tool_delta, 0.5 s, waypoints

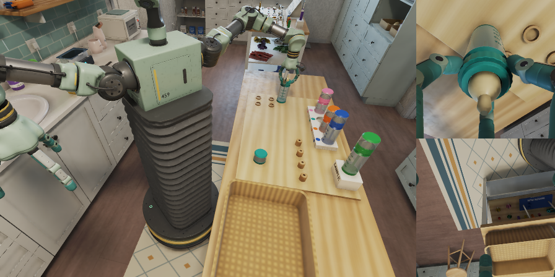R -369 388 304, 0 100 0, 79 0 61, 142, tips 0 -82 147, 71 41 147, -71 41 147. L 455 634 1171, 1 100 0, -52 0 -86, 50, tips 0 32 145, 28 -19 145, -29 -15 145. Base. Camera 780, 0 68 73, 100 0 0

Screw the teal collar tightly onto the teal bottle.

R500502499500500500500 L501499501500500492485t500470486i464523478m537521478 B500500500
